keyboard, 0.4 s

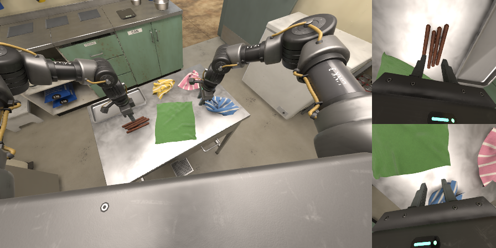R 82 589 496, -21 97 11, -12 -14 98, 37. L -300 605 397, 0 100 -1, -48 1 88, 38. Base. Head -7 60. Camera 1536, 0 87 50, 100 0 0

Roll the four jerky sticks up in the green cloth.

L> d1 f9 s1 q1 z15
